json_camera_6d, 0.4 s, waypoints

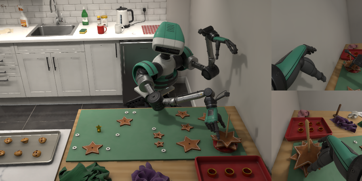R 465 225 1624, 47 86 19, -49 44 -76, 72, tips 15 -12 123, 15 106 124, 6 44 74, -10 41 66, -22 39 60. L 537 -215 1797, 11 98 -18, -62 21 75, 96, tips 15 12 123, 21 -106 124, 4 -106 125, -12 -107 122, -28 -104 102. Base. Camera 1093, -3 -87 -49
{"right": {"position": [0.465, 0.225, 1.624], "rotation": [0.736, -0.260, -0.625, -0.488, 0.436, -0.756], "gripper": 0.072, "thumb": [0.015, -0.012, 0.123], "index": [0.015, 0.106, 0.124], "middle": [0.006, 0.044, 0.074], "ring": [-0.010, 0.041, 0.066], "little": [-0.022, 0.039, 0.060]}, "left": {"position": [0.537, -0.215, 1.797], "rotation": [-0.774, -0.029, -0.633, -0.624, 0.210, 0.753], "gripper": 0.096, "thumb": [0.015, 0.012, 0.123], "index": [0.021, -0.106, 0.124], "middle": [0.004, -0.106, 0.125], "ring": [-0.012, -0.107, 0.122], "little": [-0.028, -0.104, 0.102]}, "base": [0.000, 0.000, 0.000]}

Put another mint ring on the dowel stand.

{"right": {"position": [0.371, 0.195, 1.612], "rotation": [0.712, -0.208, -0.671, -0.556, 0.416, -0.719], "gripper": 0.048, "thumb": [0.015, 0.005, 0.122], "index": [0.015, 0.090, 0.125], "middle": [0.006, 0.044, 0.074], "ring": [-0.010, 0.040, 0.066], "little": [-0.021, 0.040, 0.059]}, "left": {"position": [0.537, -0.215, 1.797], "rotation": [-0.774, -0.028, -0.633, -0.623, 0.211, 0.753], "gripper": 0.096, "thumb": [0.015, 0.012, 0.123], "index": [0.021, -0.106, 0.124], "middle": [0.004, -0.106, 0.125], "ring": [-0.013, -0.107, 0.122], "little": [-0.028, -0.104, 0.102]}, "base": [0.000, 0.000, 0.000]}
